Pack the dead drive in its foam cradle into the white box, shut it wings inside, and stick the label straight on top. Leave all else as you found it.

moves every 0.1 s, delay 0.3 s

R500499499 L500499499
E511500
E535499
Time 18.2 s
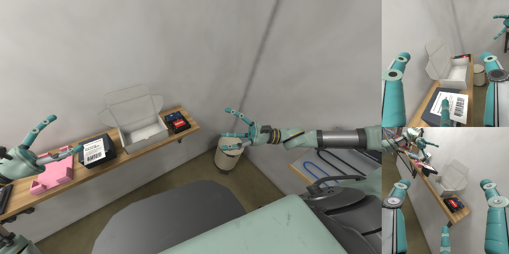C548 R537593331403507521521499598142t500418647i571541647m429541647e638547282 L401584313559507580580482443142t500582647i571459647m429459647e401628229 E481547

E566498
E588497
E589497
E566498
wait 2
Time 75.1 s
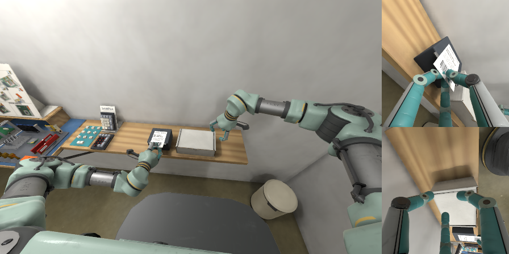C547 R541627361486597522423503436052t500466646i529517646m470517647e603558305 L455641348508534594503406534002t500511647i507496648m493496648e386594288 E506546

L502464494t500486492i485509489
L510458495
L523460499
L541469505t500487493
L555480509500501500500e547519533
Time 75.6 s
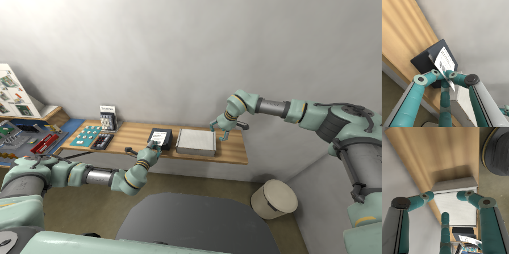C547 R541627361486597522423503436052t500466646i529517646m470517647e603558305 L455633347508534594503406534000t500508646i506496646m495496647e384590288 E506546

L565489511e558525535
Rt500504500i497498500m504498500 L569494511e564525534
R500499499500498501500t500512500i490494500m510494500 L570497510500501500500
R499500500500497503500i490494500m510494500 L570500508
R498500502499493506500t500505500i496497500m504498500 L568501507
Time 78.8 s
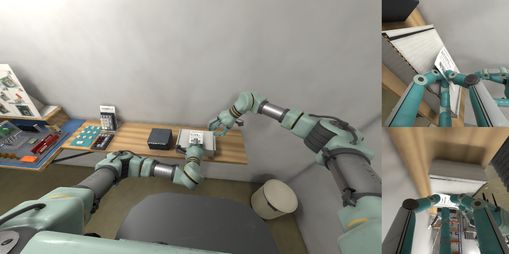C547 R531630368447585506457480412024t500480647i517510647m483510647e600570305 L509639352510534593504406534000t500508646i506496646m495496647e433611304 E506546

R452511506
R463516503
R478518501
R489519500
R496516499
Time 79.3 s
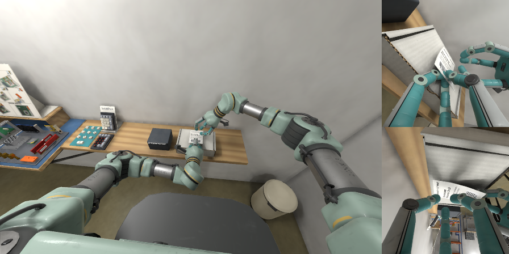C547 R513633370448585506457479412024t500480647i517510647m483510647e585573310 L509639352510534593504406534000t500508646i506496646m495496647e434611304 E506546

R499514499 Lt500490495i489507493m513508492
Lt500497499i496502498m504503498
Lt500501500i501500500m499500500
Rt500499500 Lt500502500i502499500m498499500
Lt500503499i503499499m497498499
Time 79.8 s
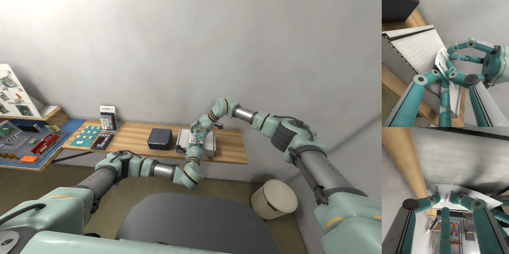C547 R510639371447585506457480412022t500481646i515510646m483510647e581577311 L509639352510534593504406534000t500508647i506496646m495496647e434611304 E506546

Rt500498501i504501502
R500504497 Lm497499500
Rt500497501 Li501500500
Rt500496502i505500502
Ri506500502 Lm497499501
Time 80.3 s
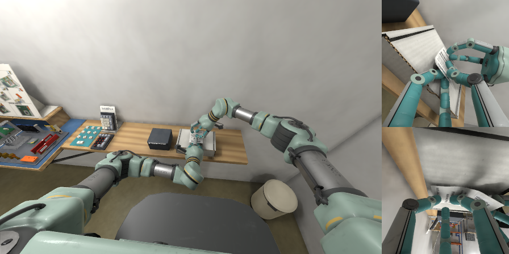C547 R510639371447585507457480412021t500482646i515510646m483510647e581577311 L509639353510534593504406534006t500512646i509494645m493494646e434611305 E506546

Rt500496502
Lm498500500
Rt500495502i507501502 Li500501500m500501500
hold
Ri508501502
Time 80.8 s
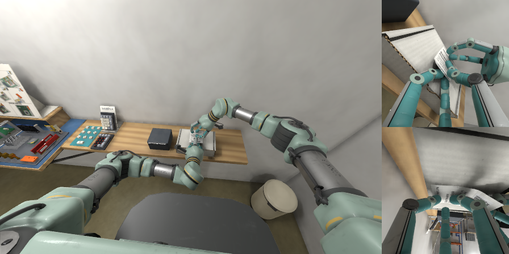C547 R510639372447585507457480412021t500482646i515510646m483510647e581577311 L509639353510534593504406534008t500512646i510494646m490493647e434611305 E506546

Rt500494502i508501503 L499499497i499501500m501500500
L499499493
Rt500494503i509501503 L498500486
R500504497499500500500t500494503 L497500479
Ri510502503 L497499476
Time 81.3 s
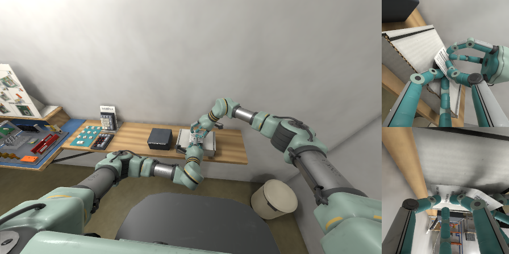C547 R510639371447585507457480412022t500481646i515509646m483510647e581577311 L509639352511534593504406534008t500512646i510494647m491494647e434611304 E506546

Rt500493502 L497499476i498502498
Rt500494502 L498499481m501501499
Ri508498502 Li496502497
hold
Ri507497502
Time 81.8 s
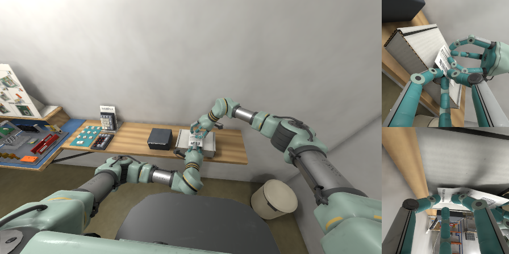C547 R509639371447585506457479412026t500479647i518513647m483510647e581577311 L508639345511534593504406534008t500512646i511494647m491494647e433616300 E506546

Ri507496502
Ri507495502 Li497501498
Ri506495502 Lt500503500i501499498m496498500
Rt500497501i506494502 Lt500504500
Li503498499m496498500
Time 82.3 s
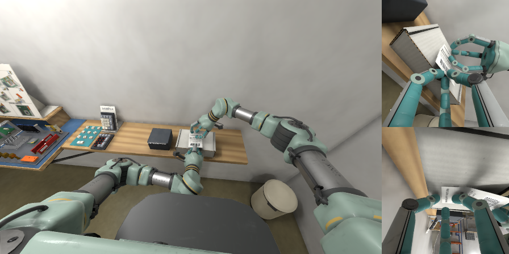C547 R509639371447585506457479412026t500479647i518513647m483510647e581577311 L508639344511534593504406534007t500512646i510495646m491494647e433616300 E506546

Ri506493501 Li503498501
Li503499502
Rt500498500 L500499503500498500500
Ri506493501 L500500505500496500500i501500501
Rt500499501 L501500507500495500500
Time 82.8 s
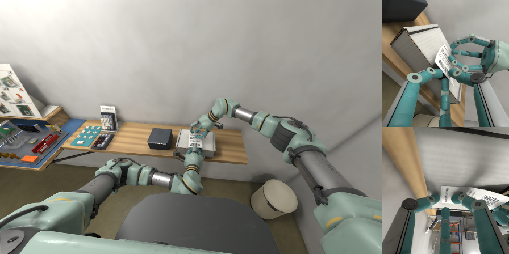C547 R509639371447585506457479412025t500479647i517512647m483510647e581577312 L508639344511534593504406534015t500516646i513492645m487492646e433616300 E506546

Rt500499501i507493501 L501500507500495500500
L501500505500496500500
Le505498503
hold
L500499500
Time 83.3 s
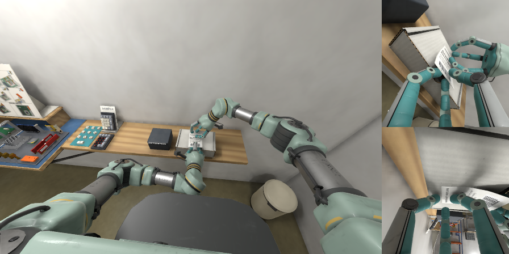C547 R509639371447585506457479412023t500480647i516509646m483510647e581577311 L508640346505534594502406534016t500516646i514492646m487492646e436618299 E506546

Rt500499500
Ri508496501
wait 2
Ri509496502 L501499500
hold
Rt500500501 Lm499499501
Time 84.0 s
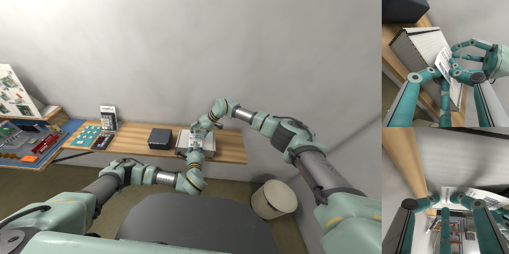C547 R509639371447585506457479412023t500480646i517509646m483510647e581577311 L508640347504534594501406534016t500516646i514492646m487492646e436617300 E506546

hold
Ri509497502
Ri509497503
hold
R501502498 Lt500496500i496502500m505502500
R501498497i510498503
R505492494 Lt500496500i496502500m505503499
R513486489500501500500 Lt500496500i496503500m505503499
R526485482i508500502 Lt500496500i496503500m505503500
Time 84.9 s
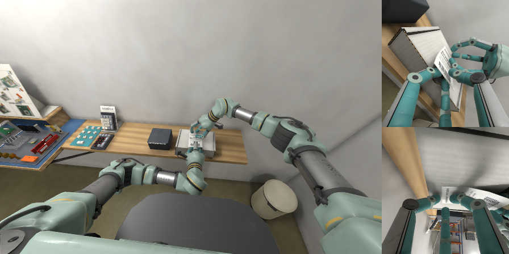C547 R509639371447585506457479412023t500480647i517509646m483510647e581577311 L508640347504534594501406534012t500514646i512493647m488493647e437617300 E506546

R538488475500501500500t500500499i505500500 Lt500496500i496503500
R545493471i495503498 Lt500501500i495503500m504503500
R545498472i492503498 Lt500495497i494503496m506504496
R536503477 Lt500490494i488507491m511507491
R524508485i496501499 L500499500t500486492i484509487m516509487
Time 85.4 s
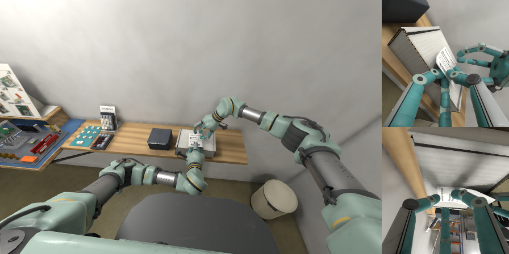C547 R518635366447585507456479413029t500480647i526507648m483510647e595574306 L508640346504534594501406534002t500510647i508496648m493496648e437617299 E506546

R512511491 Lt500487493i484509489
R505513495 Li485508490m515509490
R501510497i499500500
R500506498
hold
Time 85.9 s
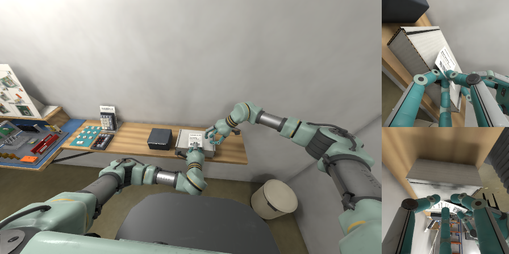C547 R529638359447585506456479413024t500480646i518510647m483510647e604576300 L508640347504534594502406534000t500509646i506497646m495497646e436617299 E506546

hold
Rt500500501 L499495501
L499490503
Ri501499501 L500486506
L500484509
L500483511
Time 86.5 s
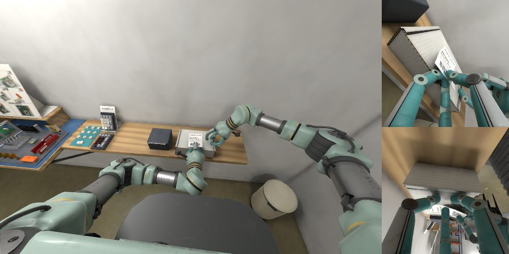C547 R530640359447585507456479413023t500481646i516510646m483510647e604577300 L508639347504534594501406534000t500509646i506497646m495497646e436617300 E506546

L500483512
Ri502499500 L500483511
L500484510
Rt500499501 L500483508
Rt500498501 L499483506
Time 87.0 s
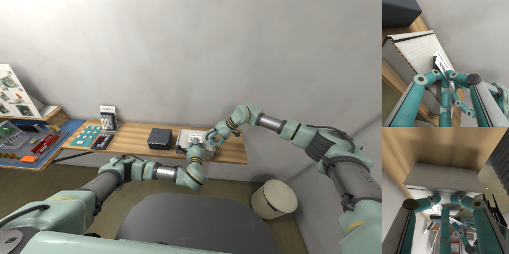C547 R530640359447585507456479413023t500481647i516510647m483510647e604577300 L508634351504535594502406535000t500508646i506497646m495497646e436614303 E506546

Ri502499501 L499484504
L499485502
Ri503500501 L499489501
hold
hold
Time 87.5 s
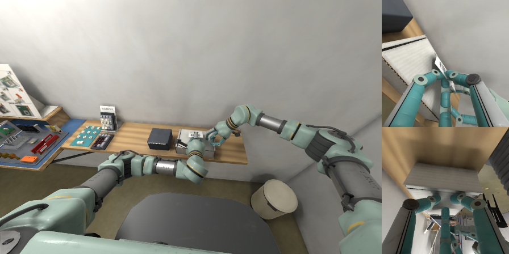C547 R530640359447585507456480413023t500481647i517509646m483510647e604577300 L509627354504534594502406534000t500508646i506497646m495497646e436612305 E506546

Rt500498500
hold
hold
Rt500498501i503501501
hold
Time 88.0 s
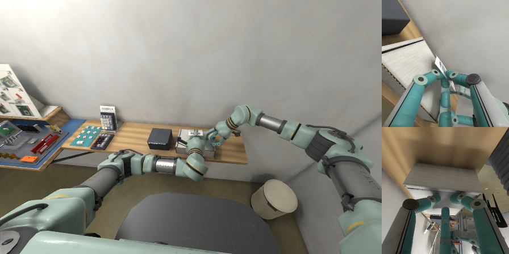C547 R530640359447585507456479413023t500480646i517509646m483510647e604577300 L508626354504534594502406534000t500508646i506497646m495497646e437611305 E506546

Ri504501501
hold
Ri504502501
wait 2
R499498498i503501502 L499500499500502500500
R499494499 L499502498500504500500
R499488503 L500506499500506500500
R499484508i503501501 L500511499500507500500
R500482514t500501500i499500500 L500517499
R500485518i498499499 L499522497e495496503
R500489517t500501499 L499524494e499502499
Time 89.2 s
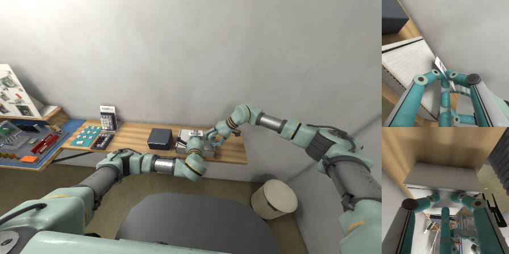C547 R530638359447585506456479413026t500479647i520510648m483510647e604575301 L509627354508534594503406534000t500508646i506497646m495497646e434609306 E506546

R500493514 L498523491
R500495508 L499520491
Ri499500500 L499515491
L499509494
R500498499
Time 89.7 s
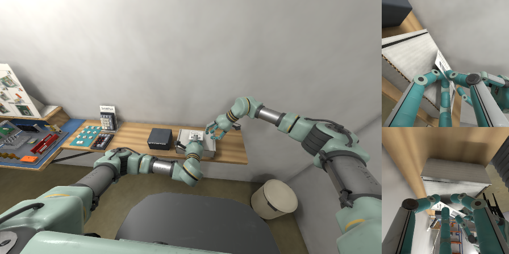C547 R530633366447585506456479413024t500480646i518510647m483510647e600573304 L509636353511534593504406534000t500508646i506497646m495497646e433610305 E506546

hold
hold
hold
R494499500
R488499501
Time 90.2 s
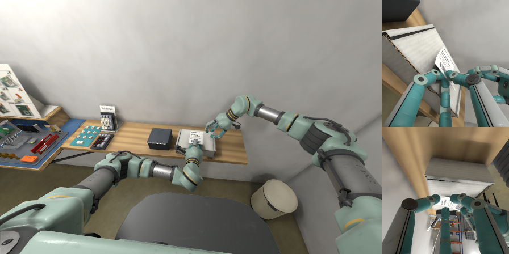C547 R530633366447585506456479413024t500480646i517510647m483510647e600572304 L509639351511534593504406534000t500508646i506497646m495497646e433611304 E506546

R476500504
R465500506
R458501508
R456503508
R462507506
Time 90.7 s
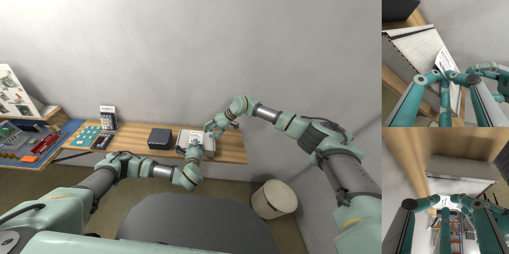C547 R526633367447585506456479413024t500480646i517510647m483510647e595573306 L508639351511534593504406534000t500508646i506497646m495497646e433611304 E506546

R471512504
R483515501
R492515500
R497513499
R499511499
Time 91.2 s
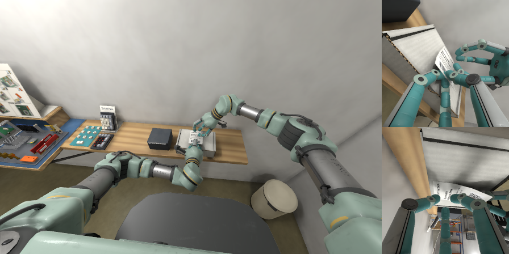C547 R511636370447585506456479413024t500480646i517510647m483510647e583575310 L509639351511534593504406534000t500508646i506497646m495497646e433611304 E506546

hold
R499508497i503500501
Rt500498502i504500501
Ri505500501 L500499499
Rt500497503
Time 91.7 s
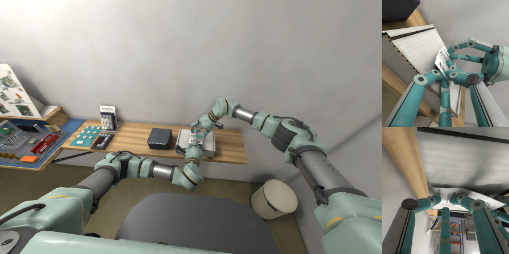C547 R510639372447585507456480413021t500482645i514510646m483510647e582577311 L509639352511534593504406534000t500508646i506497646m495497646e433611304 E506546

Rt500495503i506499502
Ri507499502 Lt500494497i492504495m508505495
Rt500493503 Lt500499500i499500500m501500500
Ri508499502 Lt500501500i501499500m499499500
Rt500492504 Lt500503500i502499500m497499500
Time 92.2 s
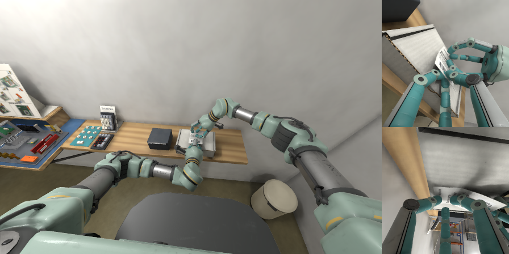C547 R510639372447585508455480413020t500483645i514511646m483510647e582577311 L509639352511534593504406534000t500509646i506497646m495497646e433611305 E506546

Ri509499503 Lt500504499i503499499m496498499
Rt500491504 Lt500505500i504498500m493497500
Ri509500503 Lt500503500i504498500m492496500
Rt500490504 Li504498501m491496502
Ri510500503 Li504498500m491497502
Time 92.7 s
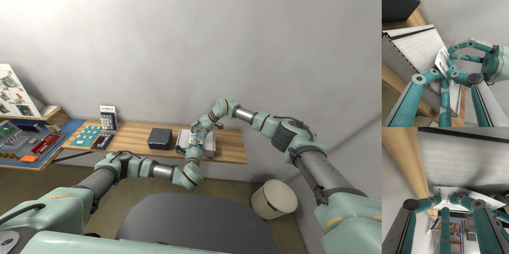C547 R510639372447585508455480413021t500483646i515510646m483510647e582577311 L509639352511534593504406534005t500513646i509495646m493495645e433611305 E506546

Rt500490504 Lt500500501i503499501m491498503
Rt500489504 Lm491498503
Ri510501504 Lm491498503
Ri510502504 Li500501500m491498503
Rt500489503i511502504 Li499501500m494499502
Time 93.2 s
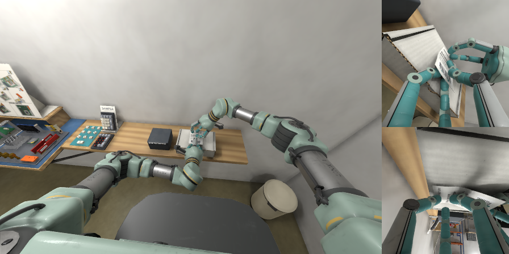C547 R510639372447585508455480413021t500482646i516509646m483510647e582577311 L508639352511534593504406534014t500515647i514492647m489492645e433611305 E506546

Rt500489503i511503504 Lm498499501
Rt500489503 Lm500499501
Rt500489503i512504504 Lm502500500
Ri512505504 L499500501m503500500
Lm504500499
